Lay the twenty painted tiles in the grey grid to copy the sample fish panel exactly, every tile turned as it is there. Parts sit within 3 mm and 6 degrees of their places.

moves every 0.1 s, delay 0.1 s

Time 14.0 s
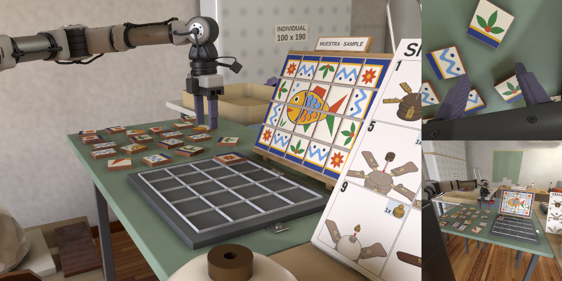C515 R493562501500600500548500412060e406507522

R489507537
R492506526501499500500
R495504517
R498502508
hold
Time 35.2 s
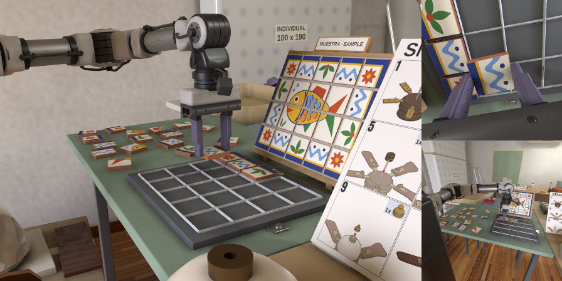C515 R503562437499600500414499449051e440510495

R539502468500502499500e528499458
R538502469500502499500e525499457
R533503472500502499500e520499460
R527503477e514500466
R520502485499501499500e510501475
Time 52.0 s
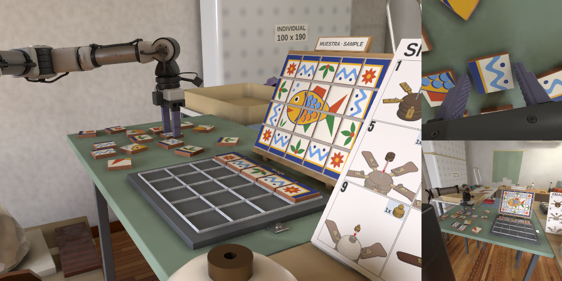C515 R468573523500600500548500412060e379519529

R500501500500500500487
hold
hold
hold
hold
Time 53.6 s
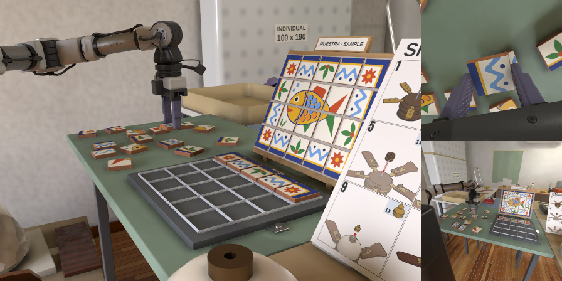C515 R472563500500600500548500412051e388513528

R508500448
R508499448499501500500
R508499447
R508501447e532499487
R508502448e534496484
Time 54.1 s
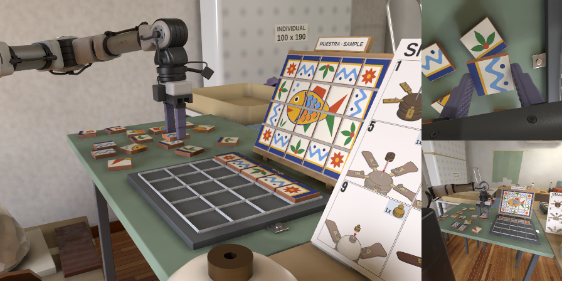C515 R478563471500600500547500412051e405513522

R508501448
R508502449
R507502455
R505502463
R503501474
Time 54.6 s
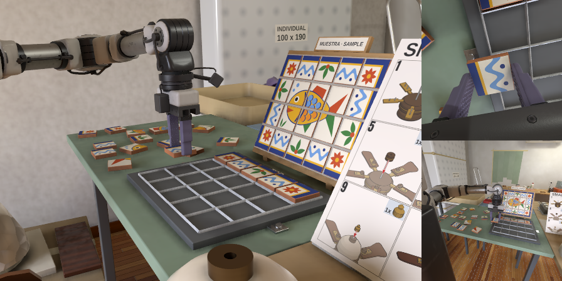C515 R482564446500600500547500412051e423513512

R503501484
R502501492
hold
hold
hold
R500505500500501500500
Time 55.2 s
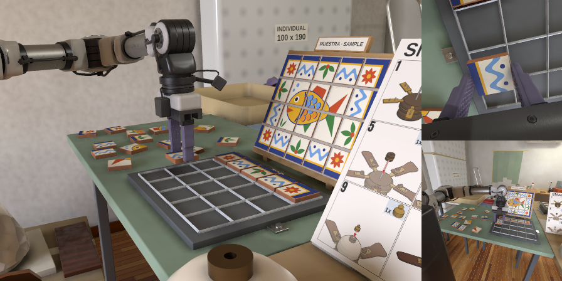C515 R483564441500600500547500412051e426514510

R500510500e498501502
R500512501
R500510501
R500508500
R500506500
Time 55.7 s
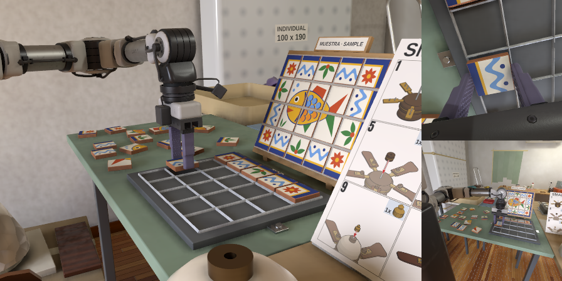C515 R483569441500600500546500411051e425516510

hold
R500501500500500500510
R500501500500500500509
hold
hold
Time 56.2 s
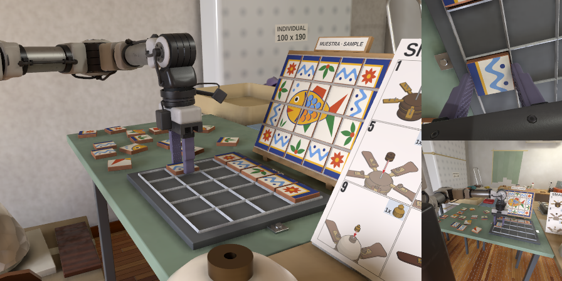C515 R483570441500600500546500411061e425516510

hold
hold
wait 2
R500492500
R500485501500498500500
R501482509500492500500
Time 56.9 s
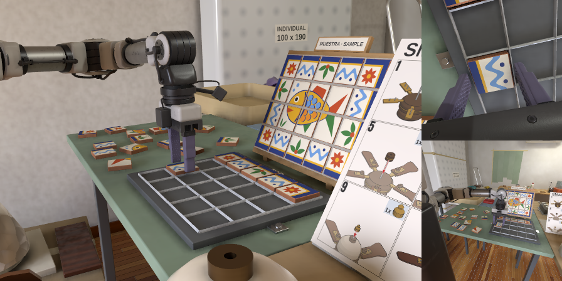C515 R483567442500600500547500412060e425515510

R502482519500485500500
R503485531500476500500e485490513
R504490540500469500500e479493515
R505493547500466500500e476496516
R506496552500466500500e476497515
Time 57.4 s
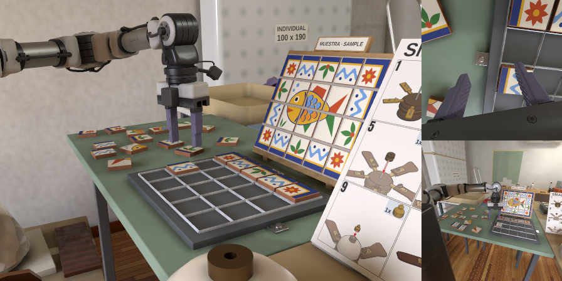C515 R484560459500600500582500443060e416511517

R506499554500466500500e476497514
R506500554500466500500
R506500554501467500500
R506500554501467500500
R506500554500466500500
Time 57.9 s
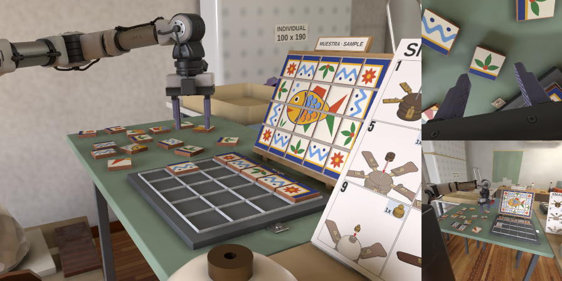C515 R487560489500600500600500504060e405511523

R505500554500466500500e489498505
R506502554501467500500e490497504
R506503554501467500500e494498502
R506506554501466500500e497501501
R506507552501467499500e500503501
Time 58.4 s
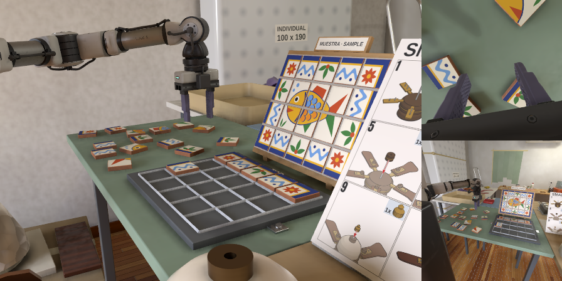C515 R489561519499600500577501563060e400511524

R505508545500468499500e502503500
R505508537500471500500e504502498
R504507527501478500500e505501498
R502504517501485500500
R501502509
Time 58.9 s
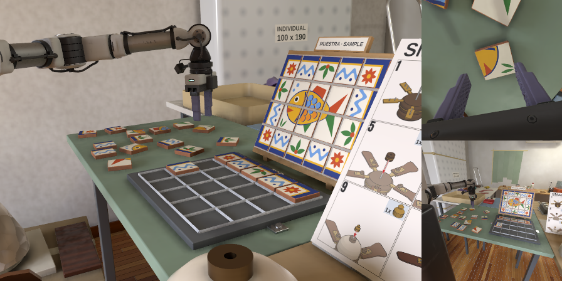C515 R490565537499600500540500592060e402512524

R500501503500498500500
R500500500
hold
hold
hold
R500507500
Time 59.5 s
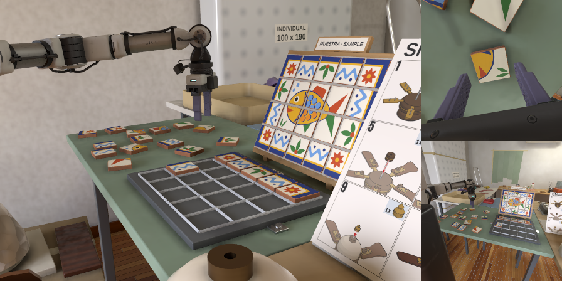C515 R491565538499600500538500592060e403512524

R501514499
R501516499
R501514500
R500511500
R500507500
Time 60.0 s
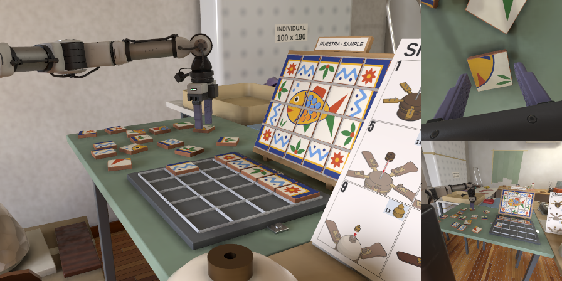C515 R491572538499600500538500592060e403516523

R500504500
R500502500500501500487
hold
hold
hold
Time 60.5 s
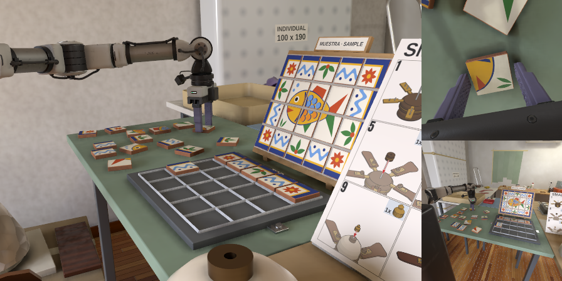C515 R491573538499600500539500592052e403517523

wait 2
R500499500500500500494
R500493500
R500485499500501500500
R499481493500508500500e499489501
R499481487500517500500e497486502
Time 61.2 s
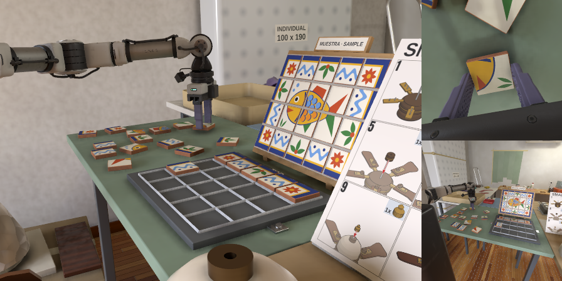C515 R491569537499600500541500591051e403514523

R499484479500526500500
R499488472500533500500
R499493467500536500500
R498496464500536501500e500497499
R498498462499536501500e503499499
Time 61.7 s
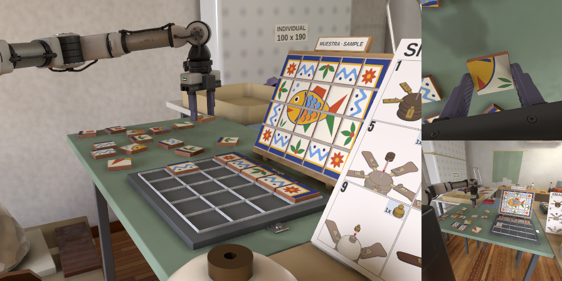C515 R491563523500600501583500555051e402511524

R498499462499536500500e503501499
R499501462499537500500e504502498
R499500462500537500500e506501498
R498500462500536500500e507500497
R498500462499536500500e510500496
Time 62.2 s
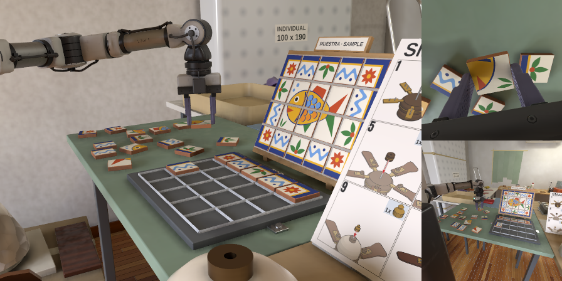C515 R490562502500600501599500489051e404512523

R499500463499536501500e511500495
R499500463500536500500e513500494
R499500462500536500500e512500494
R498500462500537500500e513500493
R498500462499537500500e513501493
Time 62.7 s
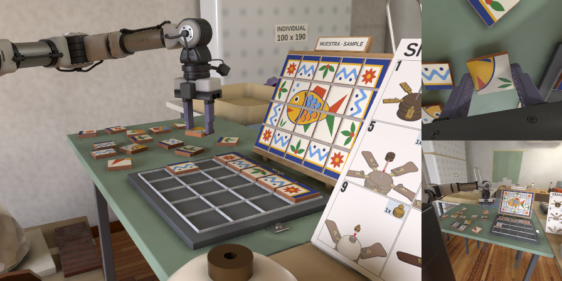C515 R490562481500600500570500428051e411511520

R498500463499536500500e515501491
R499500463500536500500e517500490
R499500462500536500500e518500489
R499500462500536500500e518500488
R498499463500536500500e519500486
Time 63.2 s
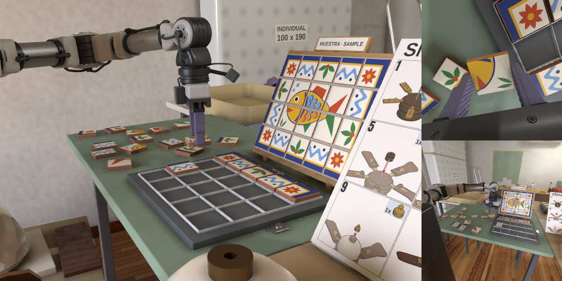C515 R490563461500600500508500400051e420512514

R498500463500536500500e520500485
R498501462499537500500e520500484
R499502462499537500500
R499502464500536500500
R499502468500534500500
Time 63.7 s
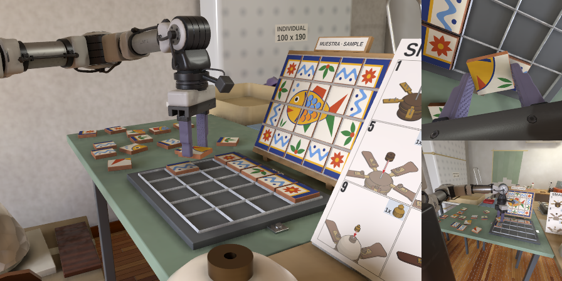C515 R490563440499600500442499418051e431512505

R499502474500532500500e513499487
R499501481499525499500
R499501488499516500500
R499500494500508500500
R500500498
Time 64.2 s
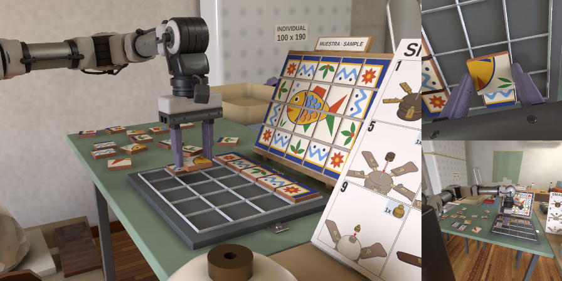C515 R489564429499600499412499453051e436513500

hold
hold
R500505500
R500511500
R500512500
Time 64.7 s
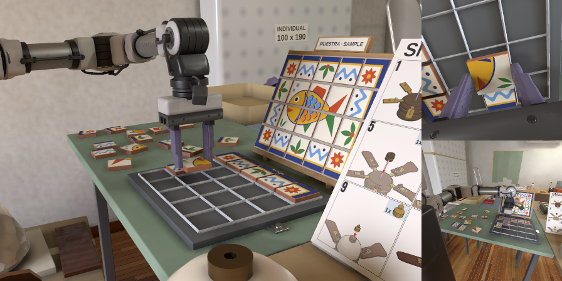C515 R489565429499600500412499453051e436514500

R500511500500501500500
R500508500
R500506500
hold
R500502500500500500510
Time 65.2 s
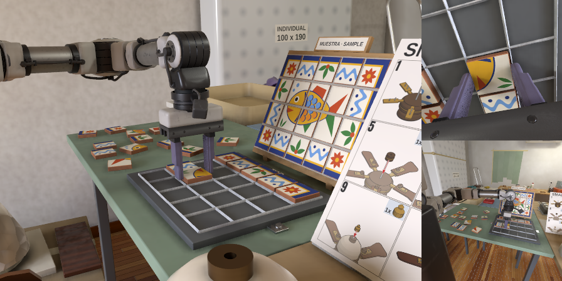C515 R489570429499600500411499454051e436516500

R500501500500500500509
hold
hold
hold
hold
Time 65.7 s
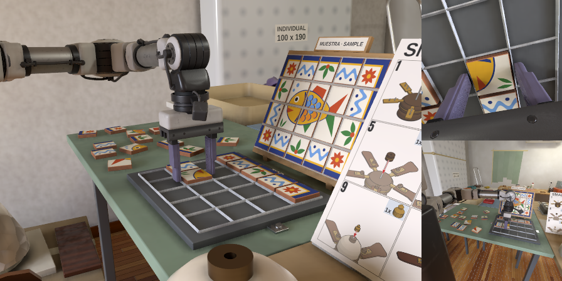C515 R489571429499600500411499454060e436516500

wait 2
R500492500
R499485502
R496482508e495489506
R493483516500501500500e489488513
R489486527500502500500
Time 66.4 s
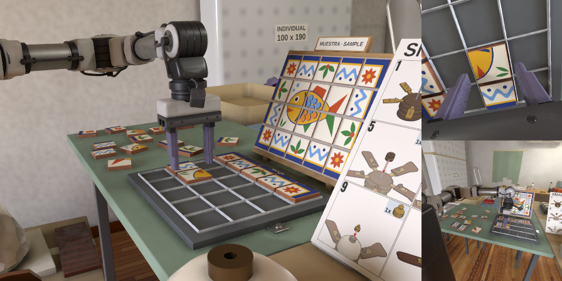C515 R488563432500600500411500455060e433512503

R485489535500502500500
R482493542500502500500
R480496546500502500500e462500530
R479499547500502501500e460498528
R479500547500502501500
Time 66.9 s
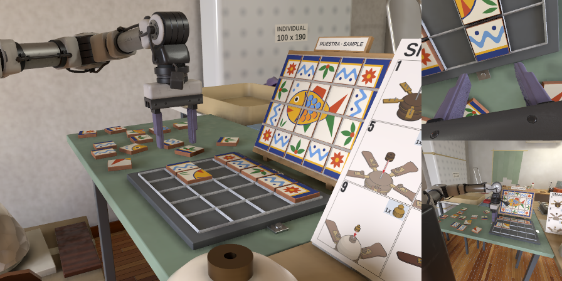C515 R477560455500600499409500458060e414512518

R479500547501503500500
R480500548501503500500
R480500547e458500516
R480500547500502500500
R480500547500503500500
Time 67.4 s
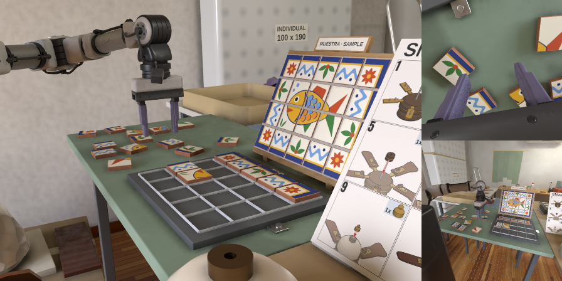C515 R465560480500600500407500462060e390513528

R480500547
R479500547501502501500e461499506
R479500548501502501500e462499504
R480502547500502500500e463501502
R480504547500502500500e467503500
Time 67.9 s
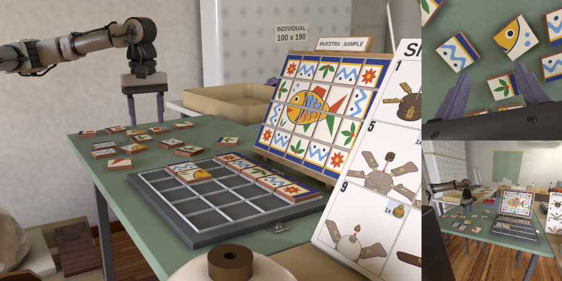C515 R453560506500600500406499466060e368515530

R480505548501503500500e468503499
R480507546e471504498
R482509540500502500500e477505497
R486508533500502500500e483503498
R490507524
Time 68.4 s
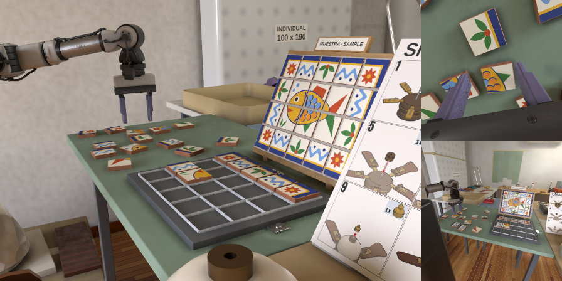C515 R443564529500600500404500471060e354517529

R493504515501501500500
R497501507
hold
hold
hold
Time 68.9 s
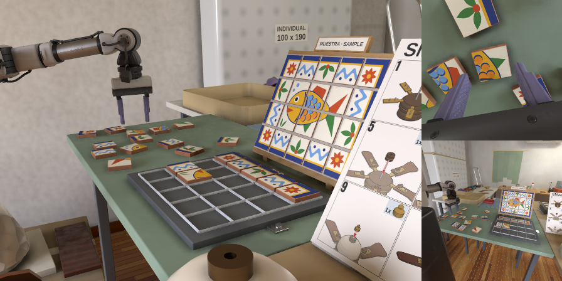C515 R441565533500600500404500471060e352518529

R500506500e500499499
R500513499499500500500
R499516499
R499515499
R500510499
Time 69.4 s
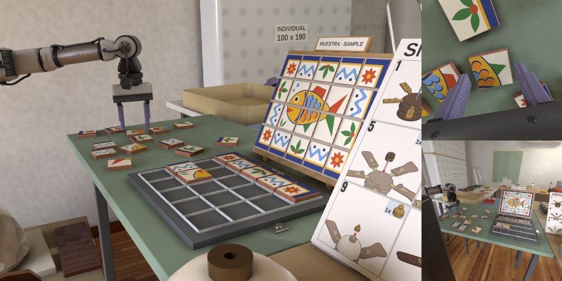C515 R441571532500600499404499471060e352520528

R500507500
R500504500
R500502500
hold
R500500500500500500487
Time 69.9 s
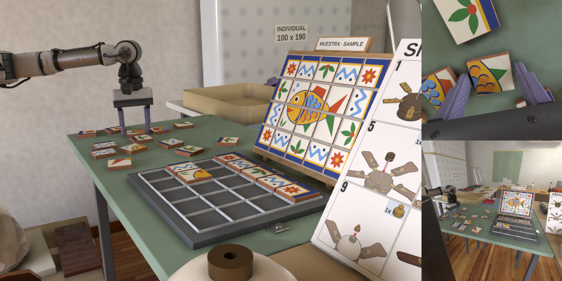C515 R441574532500600499404500471060e352521528

hold
hold
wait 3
R500499500
R500492500500500500494
R500485499
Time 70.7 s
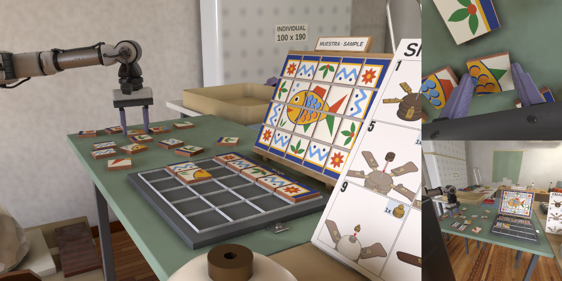C515 R441573532500600499404500471051e352521528

R503481492
R508481483500499500500
R512485473500498501500e516491503
R516489464500498500500e521492503
R519493457500498500500e525494503
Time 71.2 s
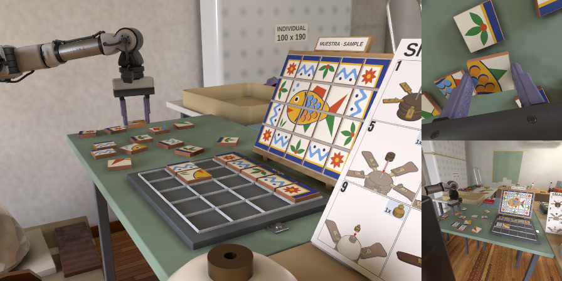C515 R445564523499600500405499469051e358516529

R521496454500498500500e531498502
R521498452499498500500e532500501
R521499452499498500500e536500499
R521500452500498500500e537499498
R522500452500498500500e540498496
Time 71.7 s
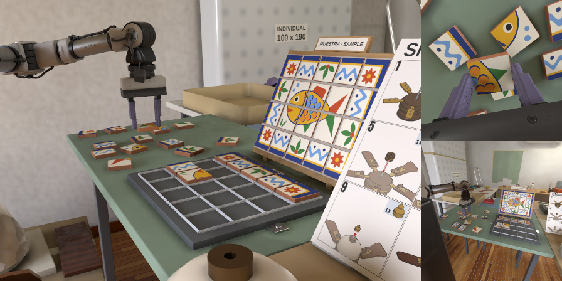C515 R457562498499600500406499466051e377515530

R522500452500498500500e543499493
R521500452500498500500e543499491
R521500452499498500500e543499488
R521500452499497500500e545498484
R522500452e543497483
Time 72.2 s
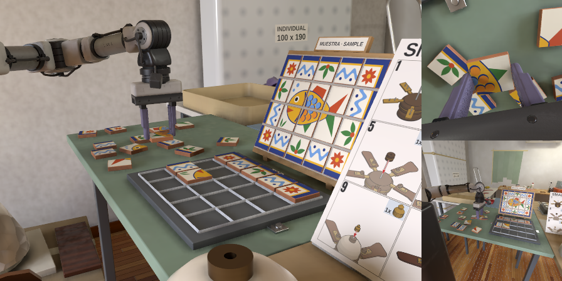C515 R469562472499600500408499462051e401514524

R522500452500498499500
R521499452500498499500
R521499452500498500500
R521500452500498500500e540498471
R522501452500498500500e538495469
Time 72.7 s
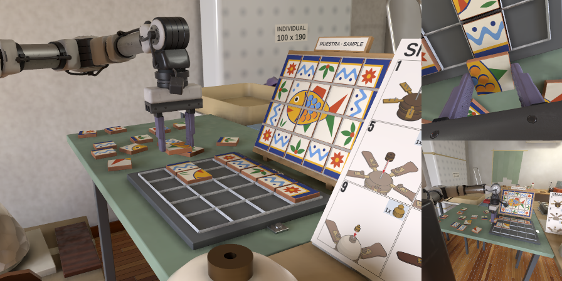C515 R482562446499600500409499458051e425514510

R522502453500498499500e535497467
R521502453499498499500e532500466
R518502459499498500500e527498468
R514502466500498500500
R511501476500498499500
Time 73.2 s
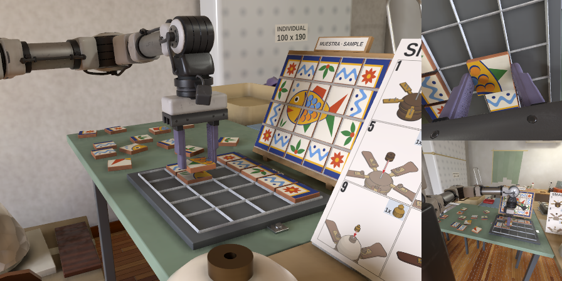C515 R493564422499600500411499455051e442512493

R507502485
R503500493
R501500498
hold
hold
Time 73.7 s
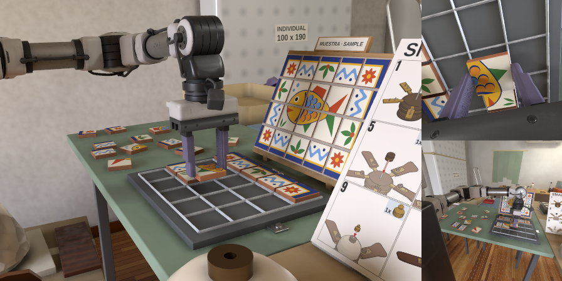C515 R496564416500600500412500453051e444513489

R500505500
R500510500
R500512500
R500511500
R500509500
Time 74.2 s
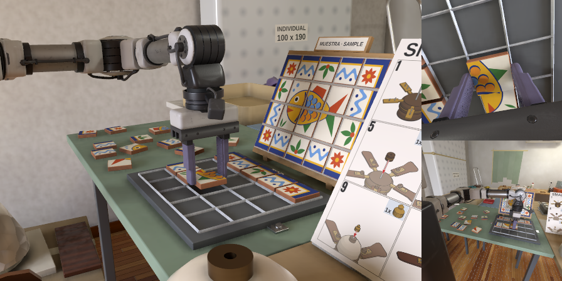C515 R496569416500600500411500453051e444515489

R500506500
R500503500
R500502500500500501510
R500501500500500501509
hold
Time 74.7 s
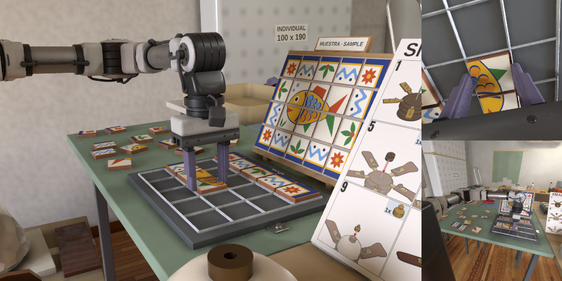C515 R496571416499600500411499453055e444516489

hold
hold
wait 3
R500493500
R499485501500499500500
R498482509500496500500e496487507
